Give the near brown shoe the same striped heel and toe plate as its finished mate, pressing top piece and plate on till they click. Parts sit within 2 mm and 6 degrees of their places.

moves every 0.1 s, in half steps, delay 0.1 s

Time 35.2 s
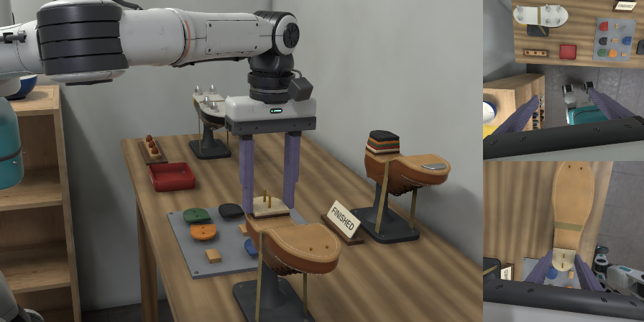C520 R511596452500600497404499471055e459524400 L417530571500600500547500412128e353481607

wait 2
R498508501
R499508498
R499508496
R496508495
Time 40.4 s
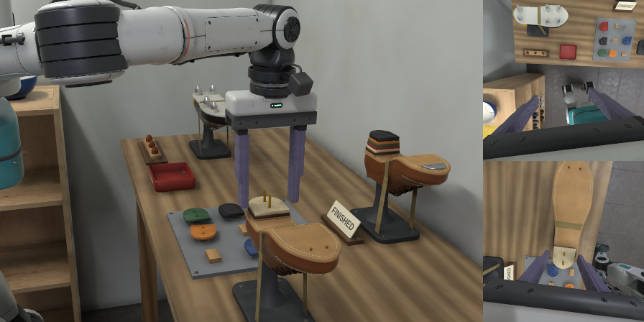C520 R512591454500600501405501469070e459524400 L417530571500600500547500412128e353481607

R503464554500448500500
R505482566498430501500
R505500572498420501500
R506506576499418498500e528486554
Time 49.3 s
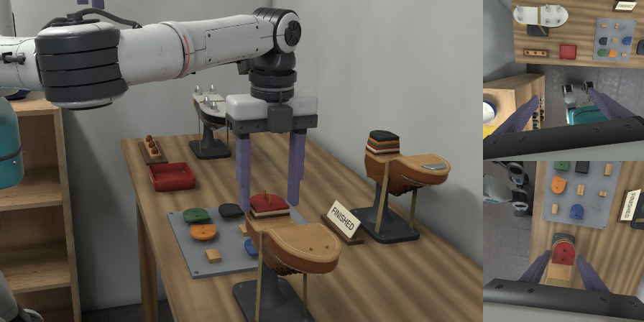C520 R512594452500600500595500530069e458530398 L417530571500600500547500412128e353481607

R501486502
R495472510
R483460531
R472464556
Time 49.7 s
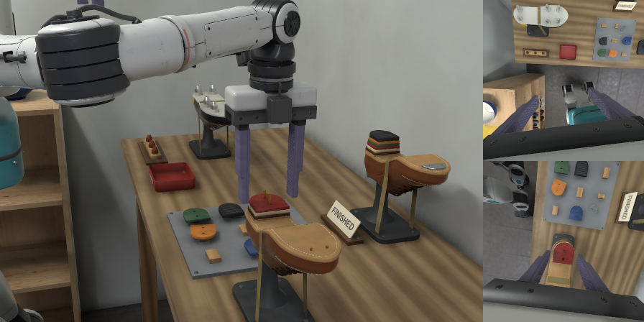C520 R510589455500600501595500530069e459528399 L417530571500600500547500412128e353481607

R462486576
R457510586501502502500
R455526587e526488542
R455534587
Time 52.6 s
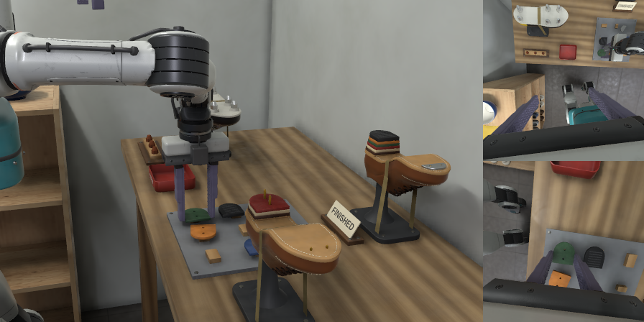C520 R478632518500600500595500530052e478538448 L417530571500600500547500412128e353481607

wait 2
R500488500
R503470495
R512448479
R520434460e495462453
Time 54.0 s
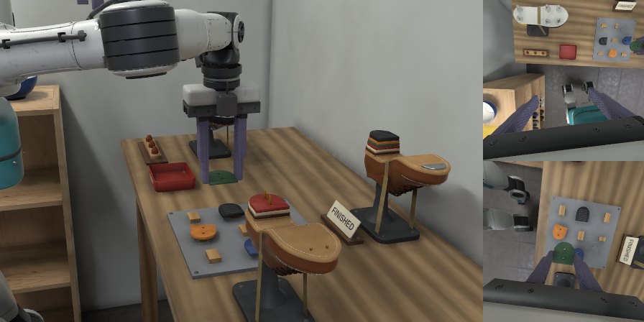C520 R494596487500600501595500530052e469525415 L417530571500600500547500412128e353481607

R543452419
R542458417
R543466414e475498462
R545472413497500499500e476500466
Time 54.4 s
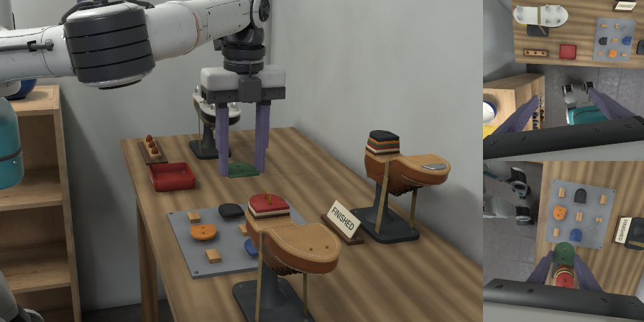C520 R503587468499600501595500530052e463525405 L417530571500600500547500412128e353481607

R544482416e480504473
R540494424
R527510449
R511522475
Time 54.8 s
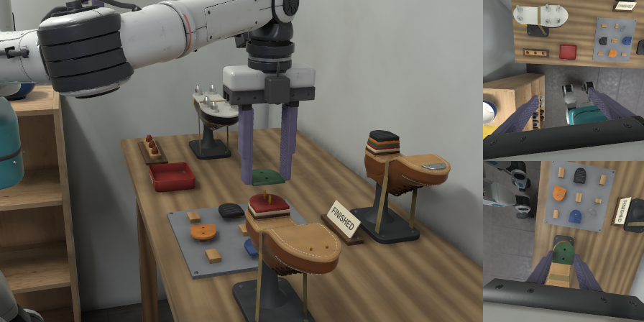C520 R511586452500600501595500530052e459527399 L417530571500600500547500412128e353481607

R504516492
hold
hold
hold
R499502503
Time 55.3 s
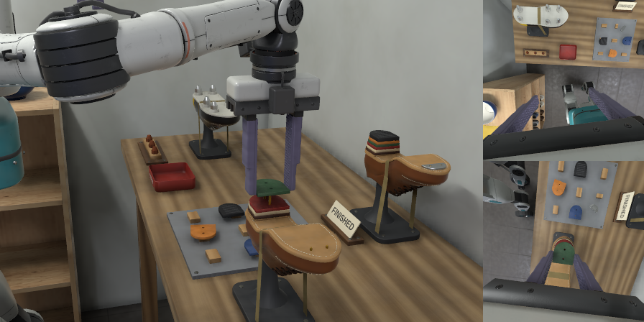C520 R512588451500600500595500530052e459528399 L417530571500600500547500412128e353481607

R499506503
R500510500
R500512500
R500512500
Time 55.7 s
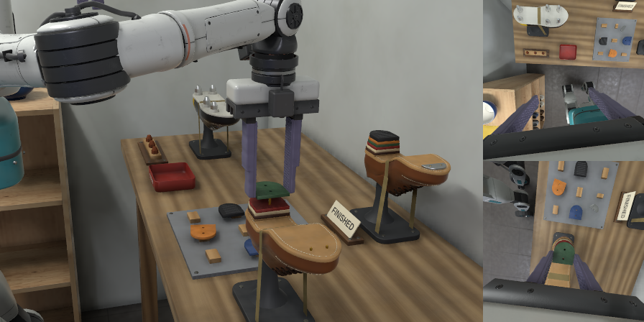C520 R512589452500600500595500530052e459528399 L417530571500600500547500412128e353481607

R500510500
R500510500
R500510500
R500510500
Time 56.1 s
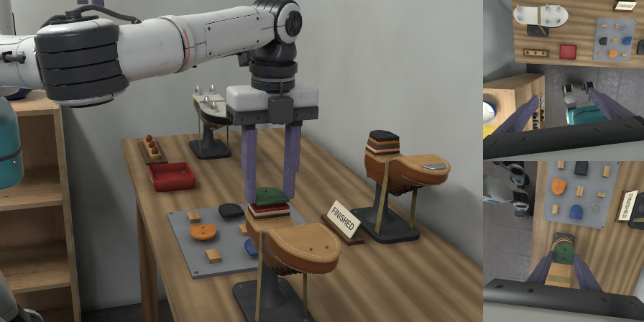C520 R512592452500600500595500530052e459529398 L417530571500600500547500412128e353481607

R500510500
R500508500
hold
hold
R500500500
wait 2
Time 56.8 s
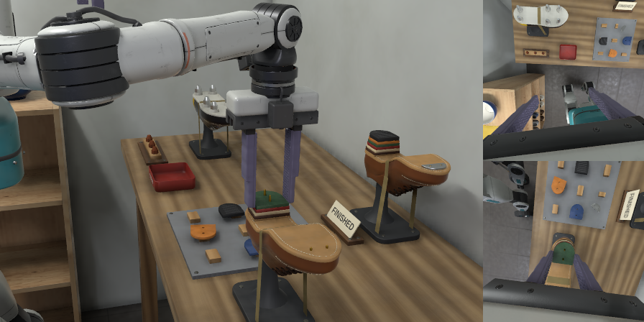C520 R512593452500600500595500530052e459529398 L417530571500600500547500412128e353481607

hold
R500500500500500500515
hold
hold
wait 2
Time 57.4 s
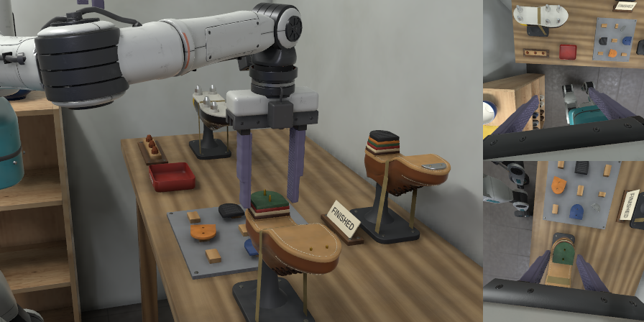C520 R512593452500600500595500530067e459529398 L417530571500600500547500412128e353481607

R501492502
R499480504
R487470523500502500500
R471468545500506500500
R461484568500508500500
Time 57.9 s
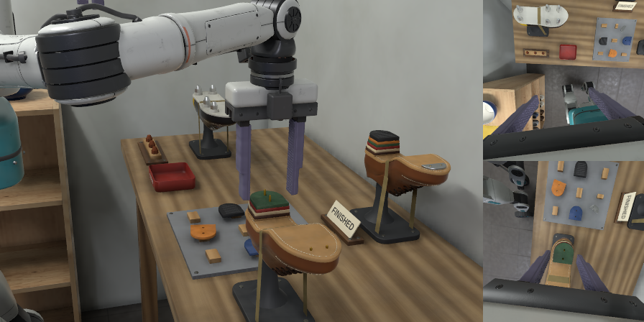C520 R510588455500600500596500529067e460528400 L417530571500600500547500412128e353481607

R455504580500508500500
R452524583501510502500
R454534583501510502500e526490542
R454544578500510500500e524490541
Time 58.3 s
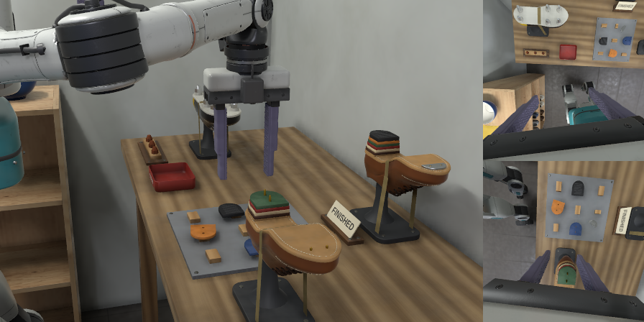C520 R500590472500600500598500522067e465526408 L417530571500600500547500412128e353481607

R457552575500508500500
R460560570503508501500
R461564568503508501500
R464568563502508499500
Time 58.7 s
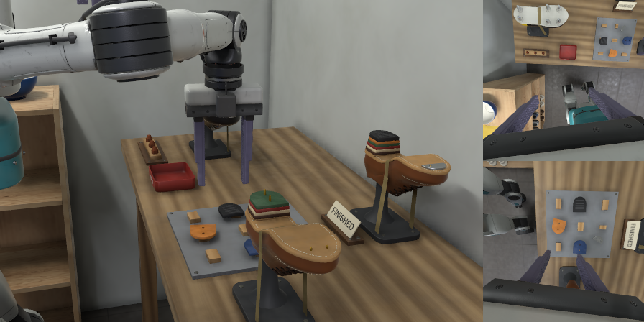C520 R491602489500600500599500515067e471527419 L417530571500600500547500412128e353481607

R465572560500508500500
R470574550500508500500
R478574541502506499500
R485558526
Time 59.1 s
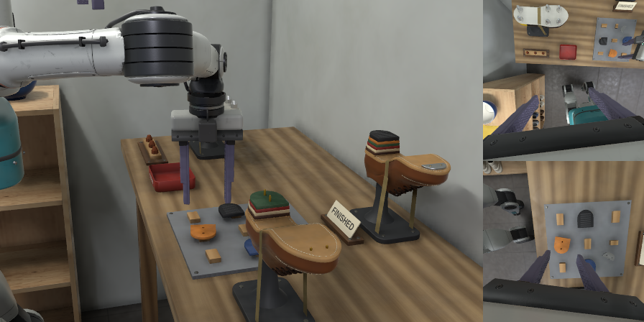C520 R484618501500600499600500509067e476533430 L417530571500600500547500412128e353481607

R493538511
R499520503
Re500496500
hold
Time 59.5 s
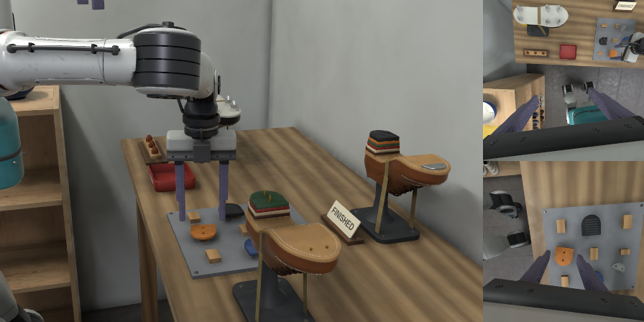C520 R482626503500600500600500509067e476535432 L417530571500600500547500412128e353481607

hold
R502512499
R503526501
R503530501
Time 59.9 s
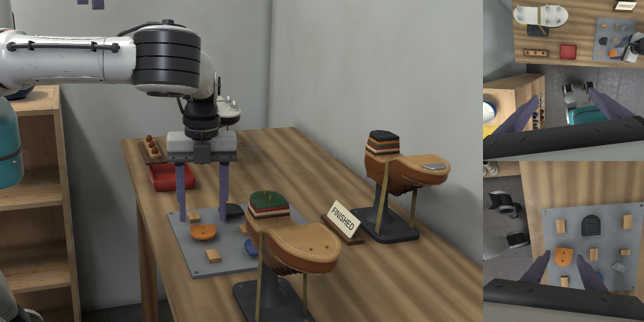C520 R482628503500600500600500509067e476536433 L417530571500600500547500412128e353481607

R500526500500500500475
R500516500
R501506502
hold
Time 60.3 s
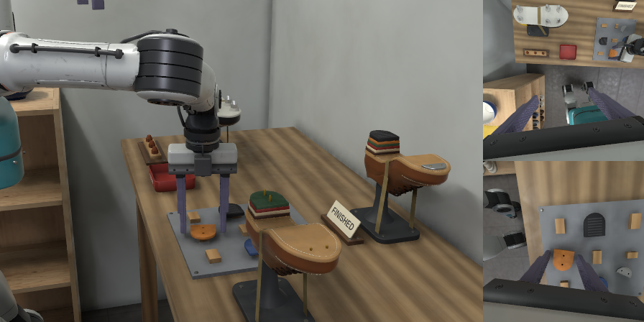C520 R483632504500600500600500509067e477538434 L417530571500600500547500412128e353481607

R500500500
hold
hold
hold
hold
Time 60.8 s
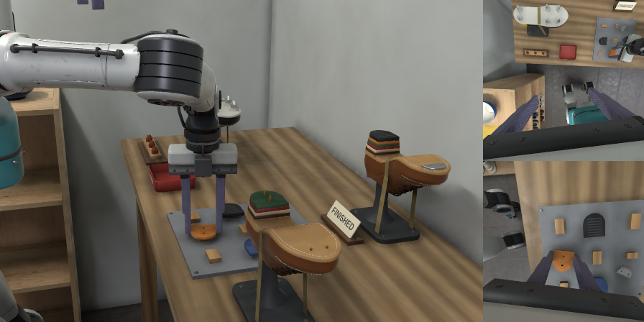C520 R483632504500600500600500509050e477538434 L417530571500600500547500412128e353481607

R500486500
R501468497500502500500
R506448492500522500500
R508436485501544502500
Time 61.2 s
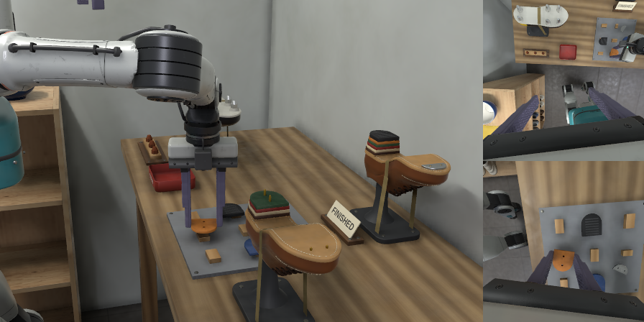C520 R483626503500600500600500502050e476535431 L417530571500600500547500412128e353481607

R511428477501562502500
R516426472498574501500e487464468
R517430469498578501500e486464471
R518434467498578501500
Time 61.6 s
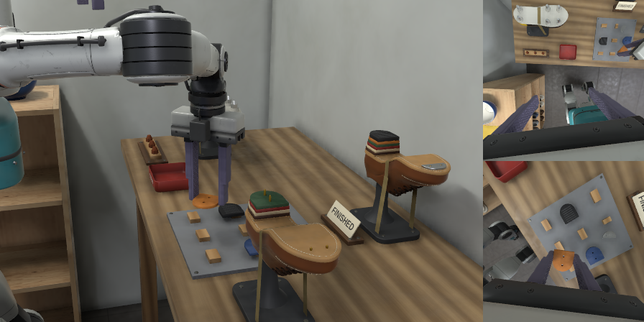C520 R486610497500600500587500451050e473528424 L417530571500600500547500412128e353481607

R521440461498580501500
R522444459500580500500
R524450458500580500500
R525454456500580500500
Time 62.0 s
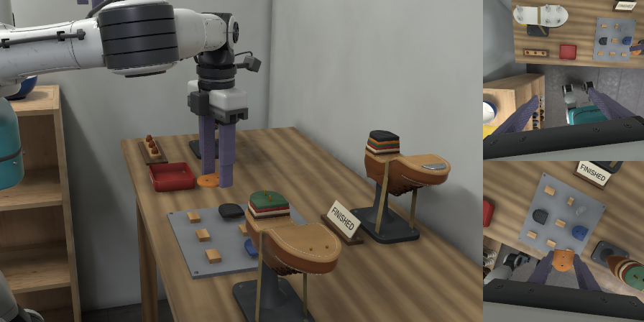C520 R491597488500600500543500410050e469525416 L417530571500600500547500412128e353481607

R529458453498580501500e481486468
R529464448499578503500e482488470
R530468446500578500500e481496468
R532474443500580500500e481502468
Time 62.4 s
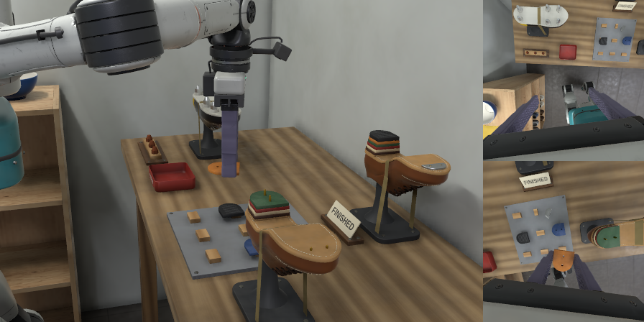C520 R497589477500600500484500401050e465523409 L417530571500600500547500412128e353481607

R533480441498580501500e483502474
R534484438498580501500e484502476
R536488436500580500500e480502473
R537492433500578500500e484506476
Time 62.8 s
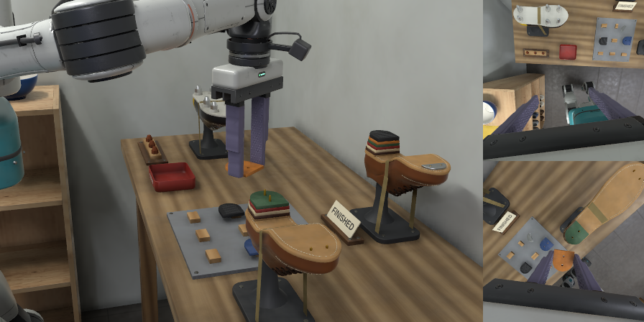C520 R505585463499600501429500429050e461523403 L417530571500600500547500412128e353481607

R536498436498572501500
R532506445498564501500
R522514463499542498500
R511520482499518498500
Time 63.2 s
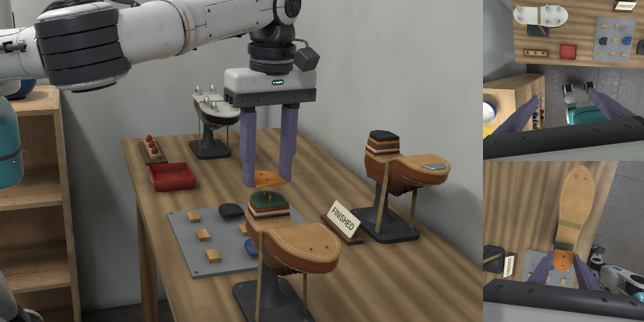C520 R512586452500600501405500468050e458526399 L417530571500600500547500412128e353481607

R503514495
hold
hold
hold
R500500500
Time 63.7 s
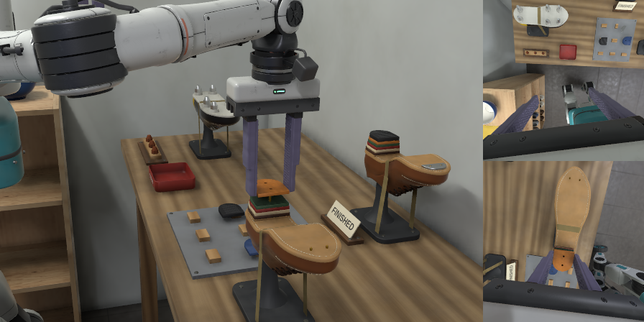C520 R512588451500600500405500470050e458526399 L417530571500600500547500412128e353481607

R500504500
R500508500
R500510500
R500510500
R500510500
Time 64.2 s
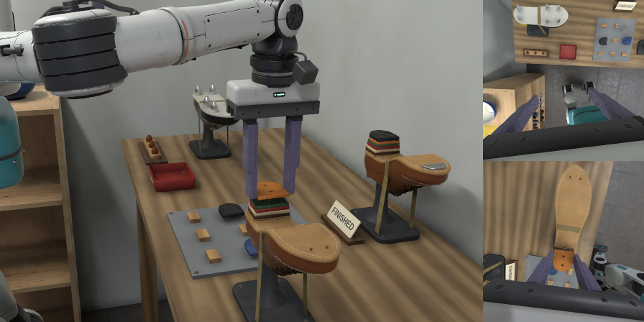C520 R512589451500600500405500470050e458527398 L417530571500600500547500412128e353481607

R500510500
R501512497
R501510497
hold
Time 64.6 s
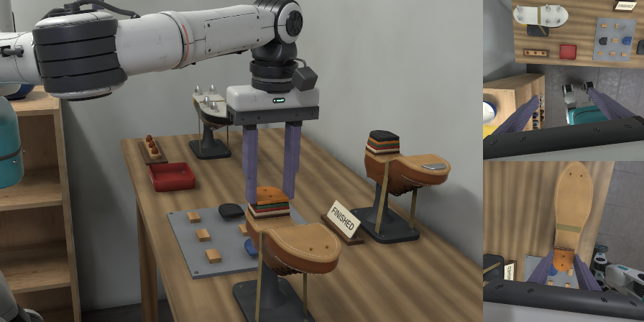C520 R512592451500600501405500470050e458527398 L417530571500600500547500412128e353481607

hold
R500500500500500500500
hold
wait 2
R500500500500500500515
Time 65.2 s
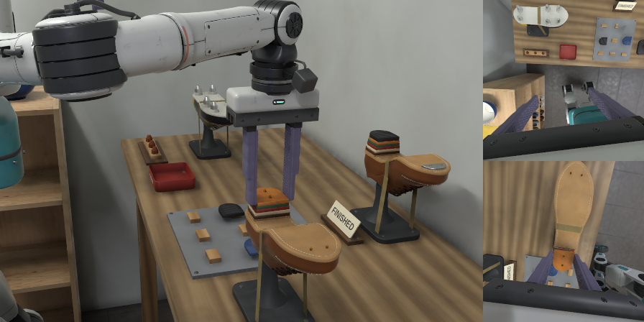C520 R512592451500600500405500470050e458527398 L417530571500600500547500412128e353481607

hold
hold
hold
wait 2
R500496500
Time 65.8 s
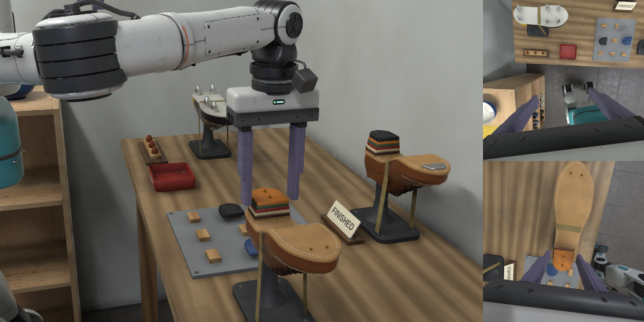C520 R512592451500600500405500470065e458527398 L417530571500600500547500412128e353481607

R501486502
R497476511500492500500
R494474532500470500500
R488478552500448500500
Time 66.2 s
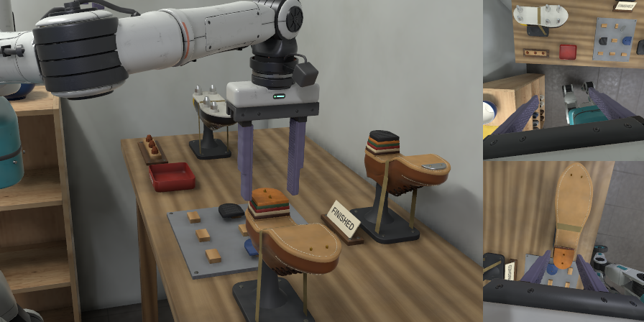C520 R511588453500600500407500464065e459526400 L417530571500600500547500412128e353481607

R485490568498432501500
R483498577499424498500
R482502580500422500500
R481504578500422500500e526486548
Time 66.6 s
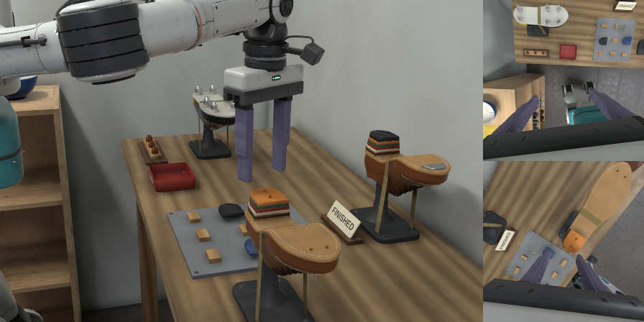C520 R508586468500600500437500422065e465523409 L417530571500600500547500412128e353481607

R483506577502422499500e525488549
R485510575502420499500e522492547
R483516571500420500500
R483520569500422500500
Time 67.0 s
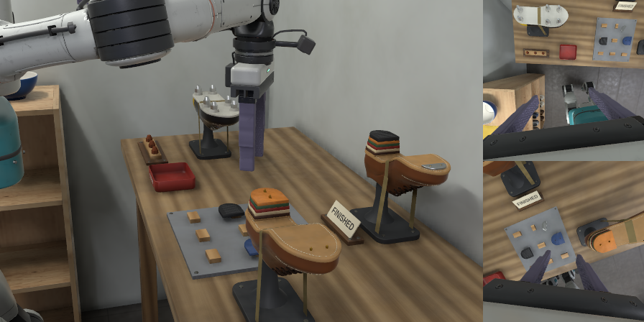C520 R505588485500600500493500400065e470521420 L417530571500600500547500412128e353481607

R484524566502422499500
R486528566502422499500
R487534563500422500500
R488538559500422500500
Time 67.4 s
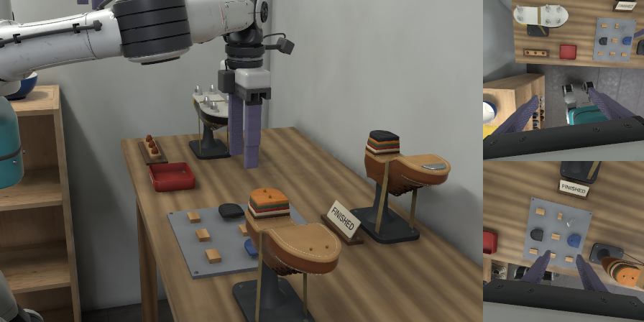C520 R501594500500600500551500414065e475524431 L417530571500600500547500412128e353481607

R487542557502422499500e512512549
R489546554502422499500
R489550554502422499500
R490556552502422499500
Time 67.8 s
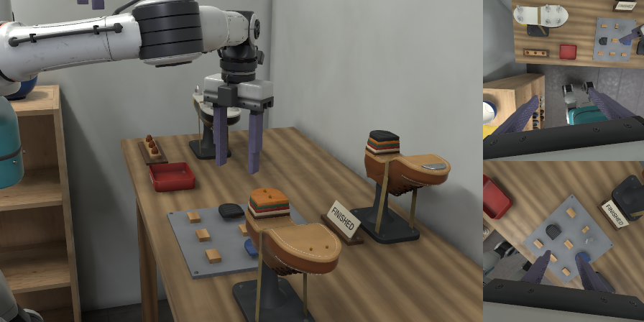C520 R498604512500600500591500457065e477528442 L417530571500600500547500412128e353481607

R490560547500422500500
R491562543500424500500
R491562537502432499500
R494556527502450499500
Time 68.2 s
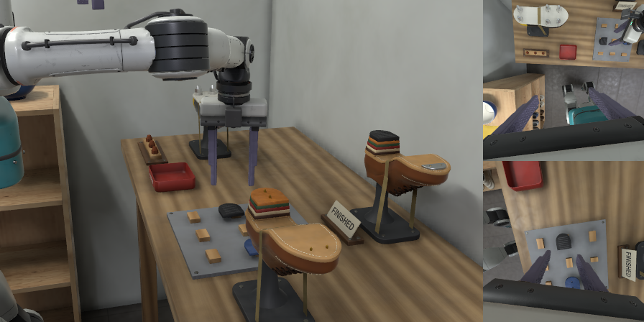C520 R496617523499600499599501514065e478536452 L417530571500600500547500412128e353481607

R496544514502474499500
R497530505
R500514500
hold
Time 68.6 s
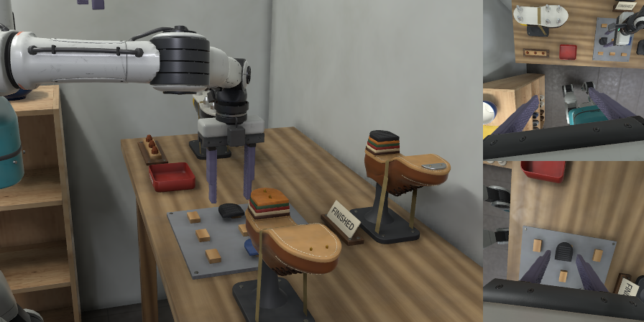C520 R495626525499600500595500532065e478540454 L417530571500600500547500412128e353481607

hold
hold
R502512499
R503524501499502498500
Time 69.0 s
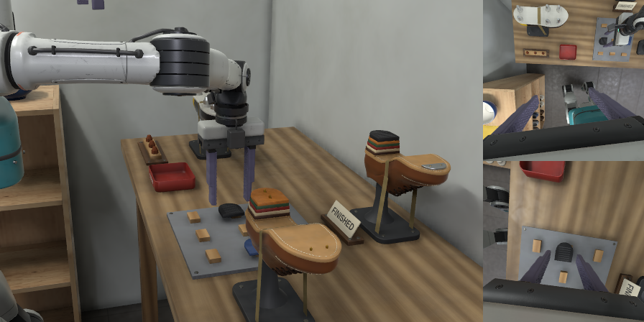C520 R496627525500600500595500531065e478540454 L417530571500600500547500412128e353481607

R501530502
R501526502500500500460
R500516500500500500460
R500506500500500500460
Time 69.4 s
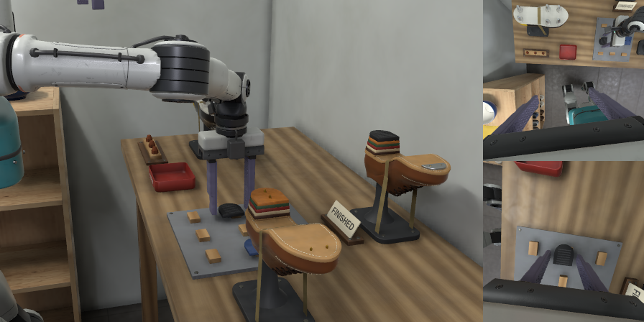C520 R496632525500600500595500531065e478543456 L417530571500600500547500412128e353481607

hold
R500500500500500500460
R500500500500500500490
R500500500500500500490
R500500500500500500490
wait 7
R500486500
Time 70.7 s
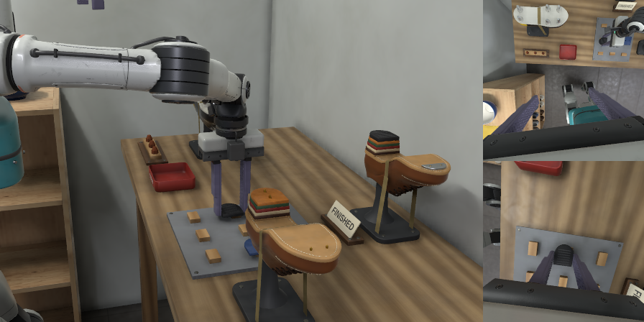C520 R496632525500600500595500531046e478543456 L417530571500600500547500412128e353481607

R503468495
R506446479
R506428462e501456458 Le498500501
R510420448
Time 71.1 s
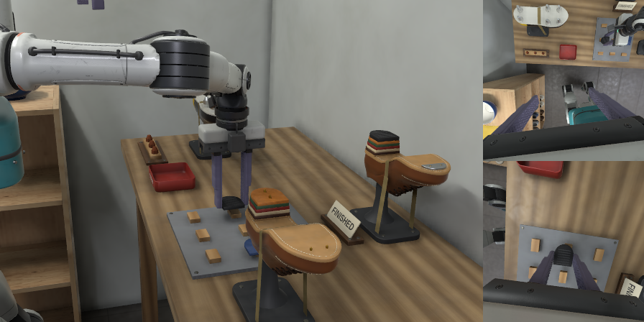C520 R496623522500600500595500531046e478537450 L417530571500600500547500412128e353481607

R513420439
R515424430
R515428425
R517432423
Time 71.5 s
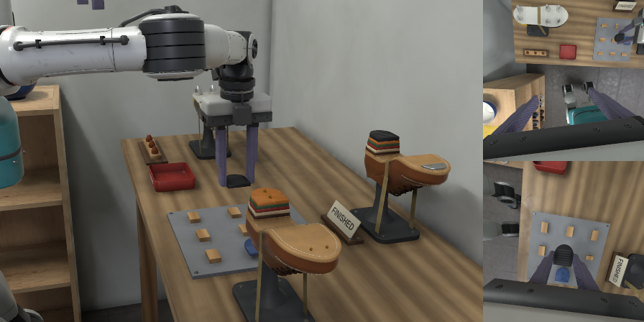C520 R499606508500600501595499531046e476529435 L417530571500600500547500412128e353481607

R517438418
R518444414
R519450411
R520460407
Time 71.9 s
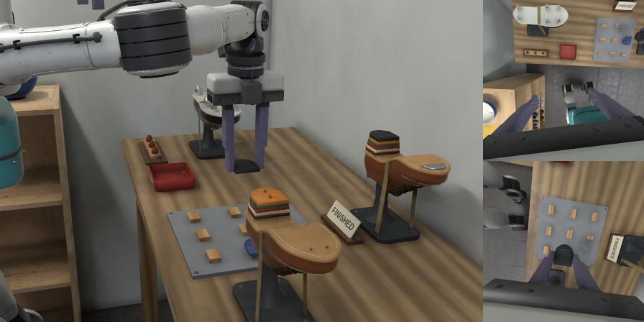C520 R503592490500600501595500531046e471526419 L417530571500600500547500412128e353481607

R521466405e469494439
R522474402e468498443
R522482400498502501500e467506446
R521490405e469514451
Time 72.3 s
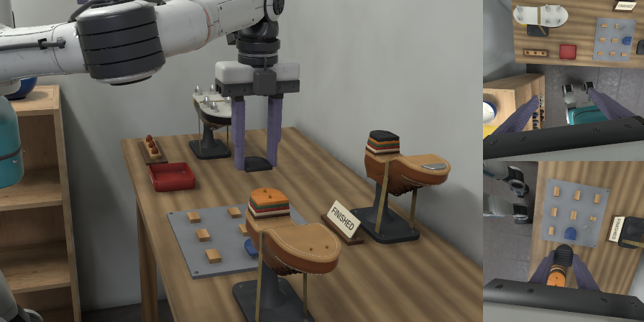C520 R508586469500600501595500531046e464526406 L417530571500600500547500412128e353481607

R520498413e472512459
R514512441
R508520472
R502514493
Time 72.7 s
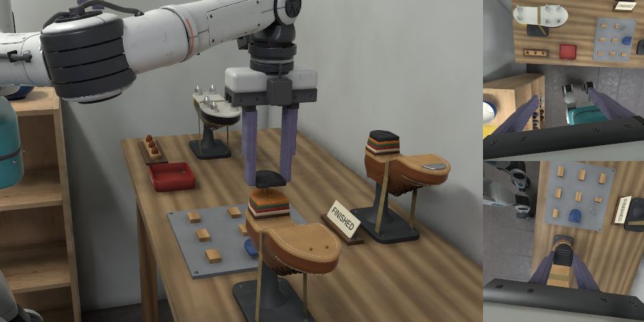C520 R511586453499600500595500530046e459529399 L417530571500600500547500412128e353481607

hold
R500500500
hold
R500502500
R500504500
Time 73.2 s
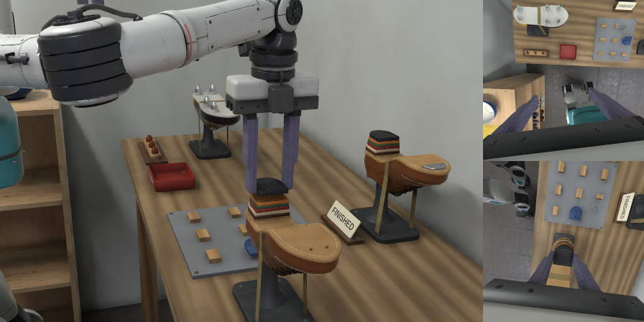C520 R512588452500600500595500530048e459529399 L417530571500600500547500412128e353481607

R500506500
R500508500
R500508500
R500508500
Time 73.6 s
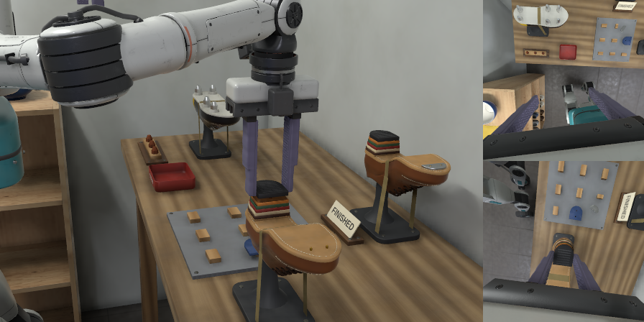C520 R512589452500600500595500530048e459529399 L417530571500600500547500412128e353481607

R500508500
hold
hold
R500510500500500500500
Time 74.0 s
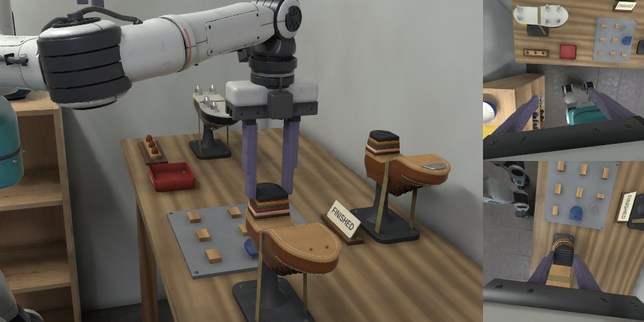C520 R511590453500600500595500530048e459530399 L417530571500600500547500412128e353480607

R500516500
R500522500
R499526498
R500526500
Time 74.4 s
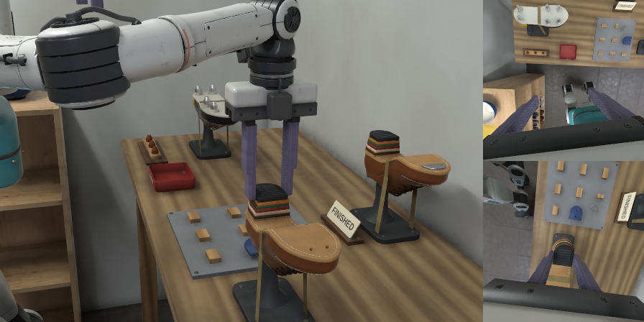C520 R511590453500600500595500530048e459530399 L416530571500600500547500412128e353480607

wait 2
R500518500
R500512500
R500504500
R500498500
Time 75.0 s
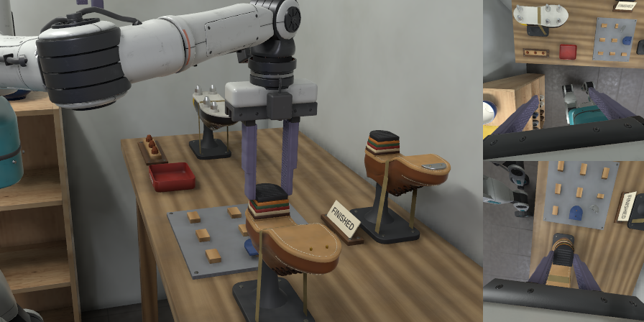C520 R511590453500600500595500530048e459530399 L417530571500600500547500412128e353481607

R500496500
hold
hold
R500500500
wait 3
